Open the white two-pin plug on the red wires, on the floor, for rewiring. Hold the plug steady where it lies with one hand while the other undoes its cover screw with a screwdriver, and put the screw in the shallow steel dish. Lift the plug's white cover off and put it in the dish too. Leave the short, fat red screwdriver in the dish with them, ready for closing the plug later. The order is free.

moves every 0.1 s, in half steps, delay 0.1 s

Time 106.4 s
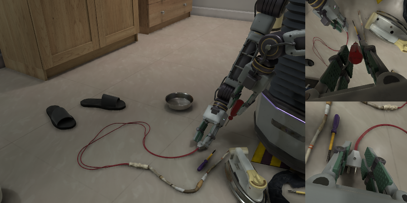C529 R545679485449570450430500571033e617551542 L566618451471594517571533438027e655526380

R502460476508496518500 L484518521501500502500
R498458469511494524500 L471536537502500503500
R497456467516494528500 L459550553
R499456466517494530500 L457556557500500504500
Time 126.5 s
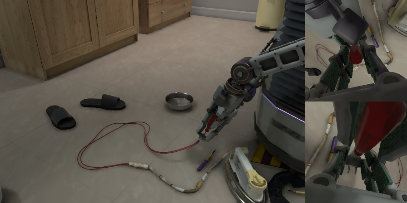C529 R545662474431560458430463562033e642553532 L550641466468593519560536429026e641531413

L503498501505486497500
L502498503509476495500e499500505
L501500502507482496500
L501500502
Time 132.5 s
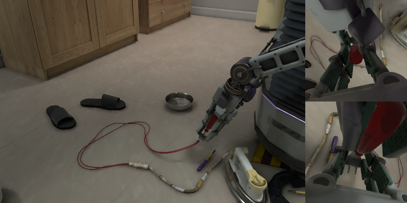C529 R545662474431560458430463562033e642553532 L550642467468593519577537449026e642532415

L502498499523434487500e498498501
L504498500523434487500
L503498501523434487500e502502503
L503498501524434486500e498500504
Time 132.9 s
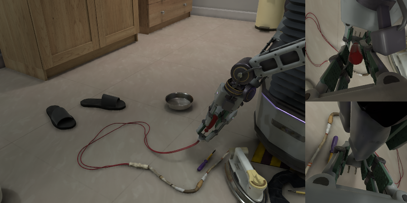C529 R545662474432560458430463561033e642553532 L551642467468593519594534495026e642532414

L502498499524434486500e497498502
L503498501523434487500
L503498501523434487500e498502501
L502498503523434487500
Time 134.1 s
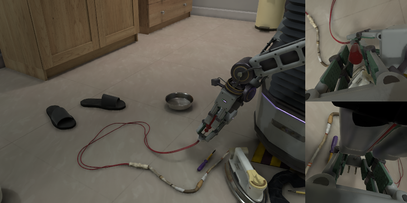C529 R545662474431560458430463562033e642553532 L551642467468593519555502583026e642532414

hold
L501496502509472495500
L501496502519444489500e500500507
L501496502523436487500e496496505
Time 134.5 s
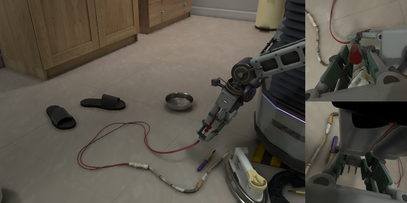C529 R545662474431560458430463562033e642553532 L551642467468593519549499587026e643532414

L499496503523436487500
L500498504523434487500e500502504
L501496502525434488500e495498499
L500496500525434488500e495496499
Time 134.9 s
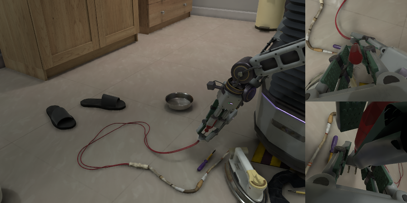C529 R545662474431560459430463562033e642553532 L551642468468593518501481598026e642532415

L500496500525434488500e496500500
L499496503523436487500
L498496501523436487500e498500504
L499496503524434489500e494496501
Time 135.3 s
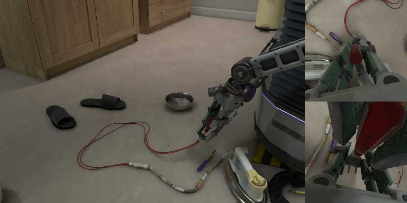C529 R545662474431560458430463562033e642553532 L551642468468593519453467582026e642532415

L497496499520446491500
L500496500511472496500
L500496500
hold
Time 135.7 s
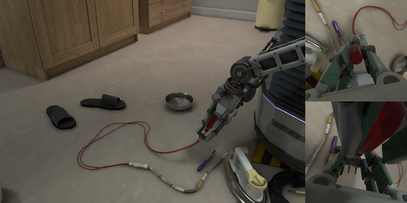C529 R545662474431560458431463562033e642553532 L551641468468593519425463555026e642532415

hold
L502492499
L503488498499502503500
L504490495496516505500
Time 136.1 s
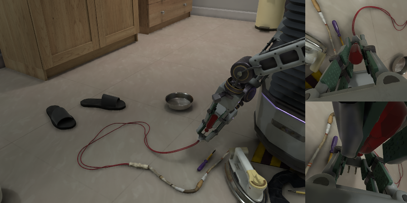C529 R545662474431560458430463562033e642553532 L551641468468593519425463554026e642532414

L503492498491534508500
L502494499481556511500e484486493
L504496500472576516500
L502496499470584517500
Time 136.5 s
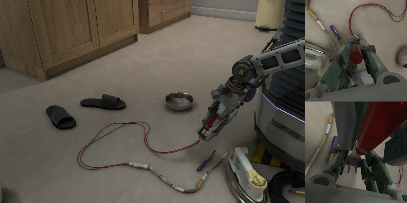C529 R545662474431560458430463562033e642553532 L552640468468593520442464574026e641530411

L502498499470582517500e480480498
L502496499470582517500
L502496499470584517500
L501496497473584518500
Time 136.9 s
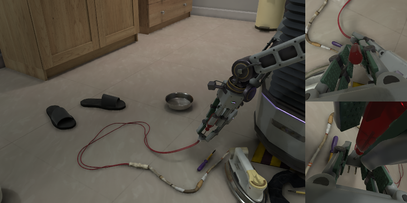C529 R545662474431560458430463562033e642553532 L552640467468593519494478597026e637526410

L501498497473582518500
L499496498470582517500e482480505
L500496500470582517500
L499496498472582516500
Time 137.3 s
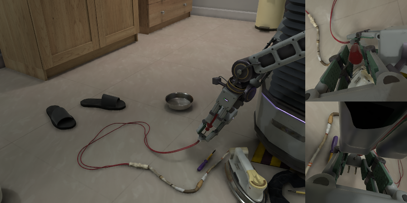C529 R545662474431560458430463562033e642553532 L552640467468593519560505580026e634523410

L503496501472580516500e487484505
L500494500473580518500
L501496497473580518500
L499496498472580516500
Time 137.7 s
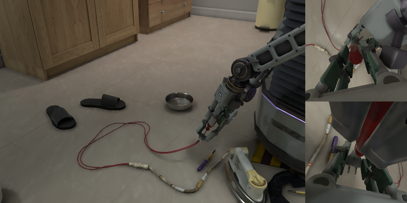C529 R545662474431560458430463562033e642553532 L552640467468593519590524536026e631520411

L499496503472580516500e485486511
L501496502473578518500
L503496501475572517500
L500496500481556511500e505504501
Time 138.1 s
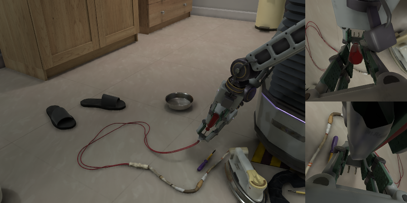C529 R545662474431560458430463562033e642553532 L551640467468593519587537467026e628517412

L500496500488538507500e512514500
L501496497495518503500
hold
hold
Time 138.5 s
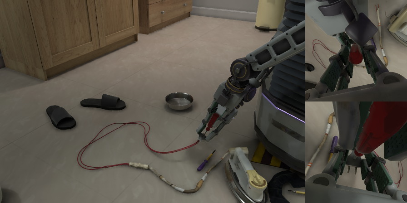C529 R545662474431560458430463562033e642553532 L551640467468593519570537439026e629518412

hold
hold
Re493502511
hold
hold
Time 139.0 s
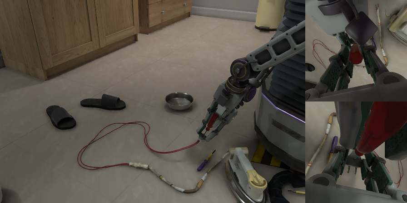C529 R545662474431560458431463562033e642553533 L551640467468593519570537439026e629518412

Re493502511
hold
hold
Re492500509
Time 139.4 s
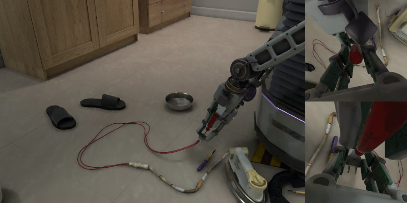C529 R545662474431560458430463562033e641553535 L551640467468593519570537439026e629518412

hold
R501498502
Re490500510
hold
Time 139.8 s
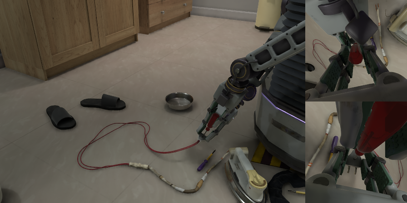C529 R545662474431560458430463562033e640553536 L551640467468593519570537439026e629518412

hold
Re490500510
hold
Re489500513
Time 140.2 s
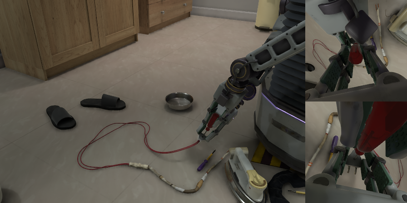C529 R545662474431559458430463562033e638553538 L551640467468593519570537439026e629518412

hold
Re488500511
hold
R501498502e486500515
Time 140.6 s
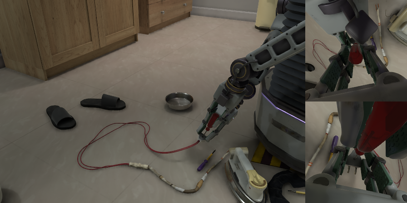C529 R545662474431559458430463562033e637553541 L551640467468593519570537439026e629518412

Re482500517
Re481498515
Re482498513
Re481498515
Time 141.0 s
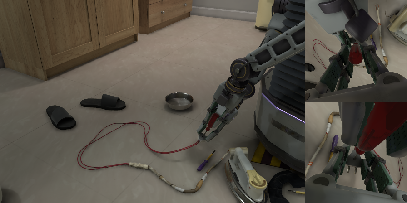C529 R545662474431559458430463562033e634553544 L551640467468593519570537439026e629518412

Re479498516
R501496502e475496517
R501496502e473496518
Re472496516
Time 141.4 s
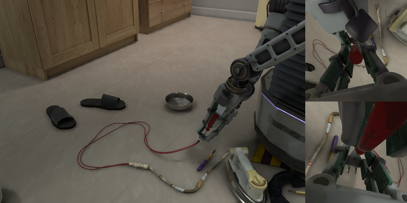C529 R545662474431559458430463562033e630553547 L551640467468593519570537439026e629518412

R500498500e469496515
Re469494513
R501498502e466492513
R501496502502500499500e465492511
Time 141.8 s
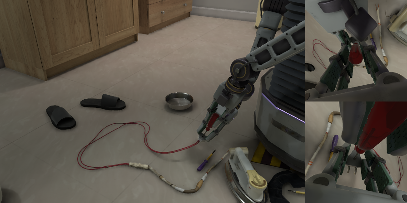C529 R545662474431559458430463562033e623552551 L551640467468593519570537439026e629518412

Re467492510
R500496500e465492506
Re464492505
R501498502e467492503
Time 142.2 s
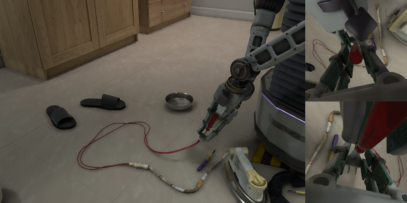C529 R545662474431560458430463562033e616550553 L551640467468593519570537439026e629518412

Re479494500
hold
hold
hold
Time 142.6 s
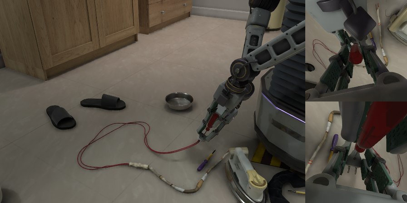C529 R545662474432560458430463562033e612549554 L551640467468593519570537439026e629518412

R500496500 L503498505
L505500509e508512507
L502502508e511518507
L502506503499500503500e512516509
L501504502e508512509
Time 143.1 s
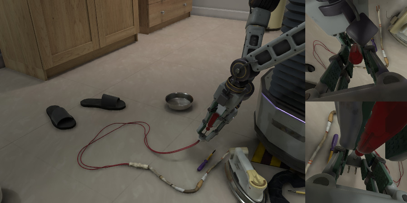C529 R545662474432560458430463562033e612549554 L551641468468593519570536439026e631520413

L501500502e502508508
L500498500
hold
L500496500500500500500
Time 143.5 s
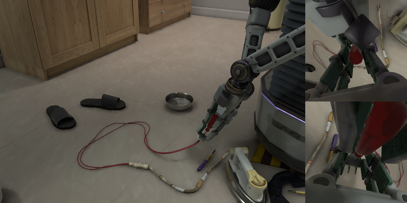C529 R545662474432560458430463562033e612549554 L551642468468593519570537439026e632521414

hold
hold
L500498500
L499498498
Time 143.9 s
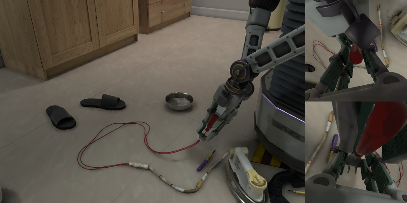C529 R545662474432560458430463562033e612549554 L551642468468593519570537439026e631521414

hold
R502496499
L499498498
hold
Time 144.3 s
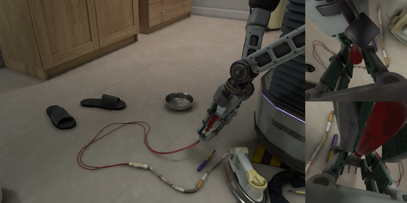C529 R545662474432560458430463562033e612549554 L551642468468593519570537439026e632521414

hold
hold
L499496498
hold
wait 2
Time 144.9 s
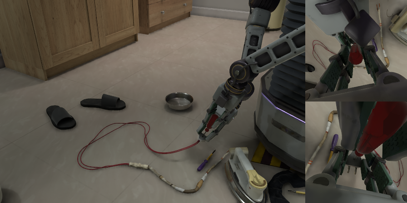C529 R545662474432560458430463562033e612549554 L551642468468593519570537439026e631521414

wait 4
L499496498
hold
hold
hold
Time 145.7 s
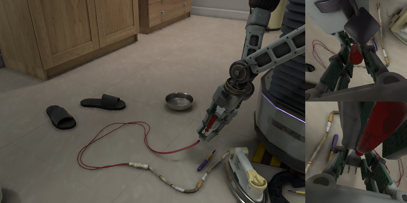C529 R545662474432560458430463562033e612549554 L550642468468593519570537439026e632521414

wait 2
L499498498
hold
L502496499
hold
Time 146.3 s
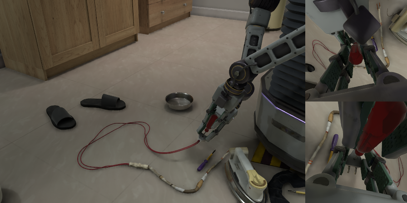C529 R545662474432560458430463562033e612549554 L550642467468593519570537439026e632521414

hold
L501498502
L501498502502494499500
L503498501512466493500
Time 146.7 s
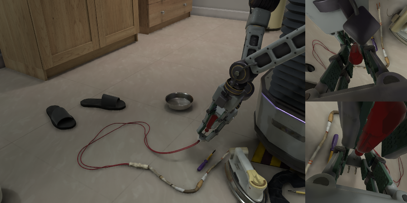C529 R545662474432560458430463562033e612549554 L550642468468593519570537439026e632521414

L503498498523438487500
L504498500526424485500
L504498500528420484500e509510499
L503496501526426485500
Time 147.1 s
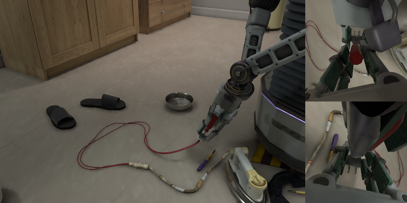C529 R545662474432560458430463561033e612549554 L551642467468593519592536483026e634523414

L502496499517454490500
L501496502507482496500
L500496500
hold
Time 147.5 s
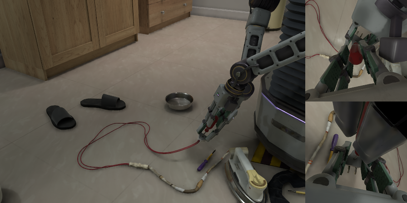C529 R545662474432560458430463562033e612549554 L551642467468593519595530513026e635525414

L500496500502496499500
L503496501510468494500
L504498500522438490500
L505498501527422487500
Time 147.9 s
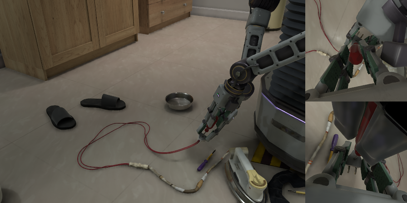C529 R545662474432560458430463561033e612549554 L551642468468593519592526530026e635525414

L503498501528420484500e511512503
L501496502530420483500
L501496502530418483500
L502496503528418484500
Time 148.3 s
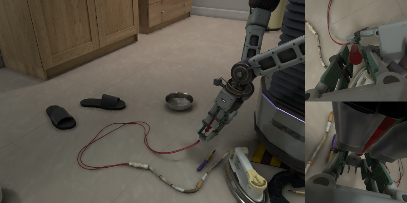C529 R545662474432560458430463561033e612549554 L552642468468593519559504581025e638528413

L501496502528422484500e511512507
L501496502526428485500
L501496502525432488500
L502496503524434489500e504504502
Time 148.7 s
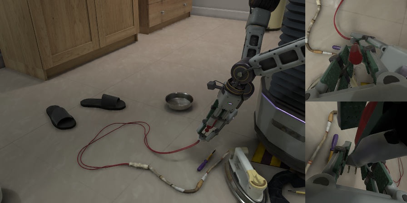C529 R545662474432560458430463561033e612549554 L552642468468593519506482598025e641531415

L499496503524434486500e494496501
L498496501524434486500e493496504
L501496502524434489500e497500502
L499494503524434489500e497500502
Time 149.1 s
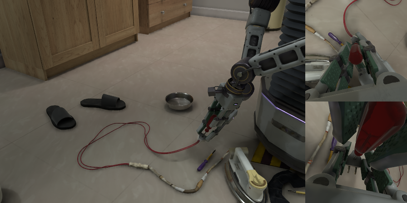C529 R545662474432560458430463562033e612549554 L552642469468593519457468584025e641531415

L498494504524434486500e496498505
L498494504517450490500
L500496504508476498500
hold
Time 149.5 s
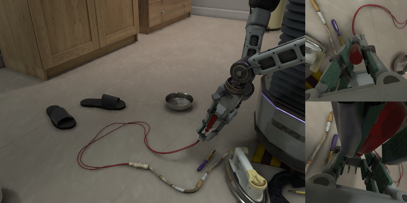C529 R545662474431560458430463562033e612549554 L551642469469593518426464557025e641531415

hold
L500494500
L502492499
L502490499501504502500
